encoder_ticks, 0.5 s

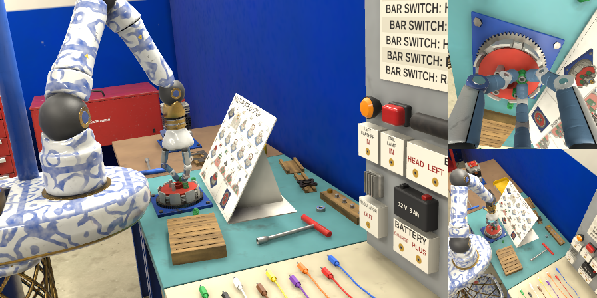R joints -59 32 -25 127 30 26 25, 348 214 874, 0 -1 -100, 97 -25 1, 11, tips 0 -15 146, 12 7 145, -11 6 145. Torso joints 575. Base. Camera 111 -1178 1355, 25 93 -28, 96 -28 -9
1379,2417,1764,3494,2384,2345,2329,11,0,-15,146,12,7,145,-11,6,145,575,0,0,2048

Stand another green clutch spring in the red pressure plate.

1384,2421,1769,3494,2388,2340,2325,0,0,-12,145,8,4,143,-8,5,144,575,0,0,2048
